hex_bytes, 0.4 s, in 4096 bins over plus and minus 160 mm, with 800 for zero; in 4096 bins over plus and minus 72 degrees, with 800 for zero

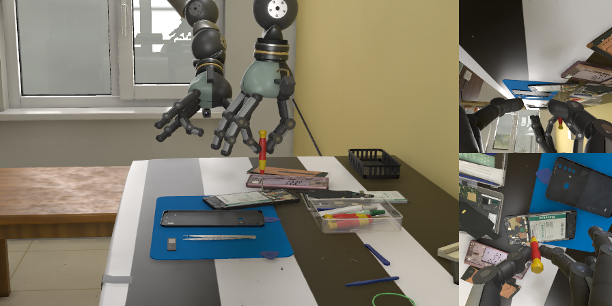R 59 248 1153, -7 100 -1, -92 -7 -37, 5, tips 0 -13 144, 23 78 145, 0 10 146, -23 78 145. L -35 266 1324, 4 70 -71, 100 0 6, 29, tips 0 25 129, 23 -102 129, 0 -22 131, -23 -103 129. Base. Camera 1051, 0 22 97, 100 0 0

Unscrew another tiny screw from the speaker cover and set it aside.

7FB7C2817800800800FFF800800800800800800800800800800800800800800800800800800C4A800800800800800800800800800800800800800800800
